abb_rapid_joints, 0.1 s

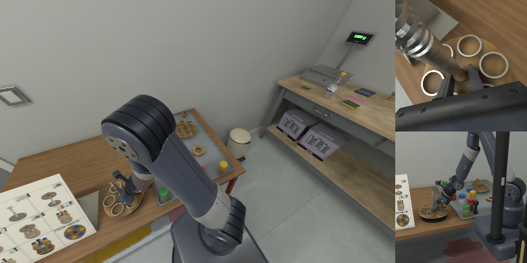R joints -41 37 117 140 17 -155, 372 330 56, 34 55 -77, 85 -52 0, 28. Torso joints 501. Base. Camera 13 118 708, 63 -32 -71, -45 -89 0
MoveAbsJ [-41.3,37.2,117.2,140.0,17.0,-154.8], vmax, fine, tool0;
g_MoveTo 28.2;
Set_torso [500.5];
Set_base [0.0,0.0,0.0];

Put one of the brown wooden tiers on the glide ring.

MoveAbsJ [-41.2,37.9,117.4,141.9,17.9,-156.9], vmax, fine, tool0;
g_MoveTo 18.3;
